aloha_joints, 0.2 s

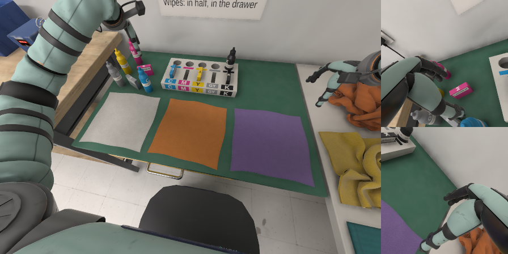R joints 123 96 -106 125 -126 65 -135, 520 -291 942, 0 0 -100, 100 0 0, 81, tips 13 -8 104, 18 86 105, 3 86 106. L joints 72 61 -27 98 90 -122 110, 630 294 972, 7 -12 -99, -86 -51 0, 62, tips 13 -2 105, 18 -76 106, 4 -76 105. Torso joints 150. Base. Head 10 48. Camera 197 13 1240, 45 12 -89, 17 -98 -4
[1.249, 1.063, -0.478, 1.711, 1.569, -2.128, 1.915, 0.76, 0.013, -0.002, 0.105, 0.018, -0.076, 0.106, 0.004, -0.076, 0.105, 2.143, 1.672, -1.856, 2.186, -2.204, 1.139, -2.351, 1.00, 0.013, -0.008, 0.104, 0.018, 0.086, 0.105, 0.003, 0.086, 0.106, 0.150, 0.000, 0.000, 0.000, 0.174, 0.839]

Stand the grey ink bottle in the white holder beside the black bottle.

[1.216, 1.145, -0.470, 1.713, 1.608, -2.153, 1.906, 0.77, 0.013, -0.001, 0.105, 0.018, -0.076, 0.106, 0.004, -0.076, 0.105, 2.143, 1.671, -1.856, 2.185, -2.205, 1.139, -2.351, 1.00, 0.013, -0.008, 0.104, 0.018, 0.086, 0.106, 0.003, 0.086, 0.105, 0.150, 0.000, 0.000, 0.000, 0.174, 0.840]
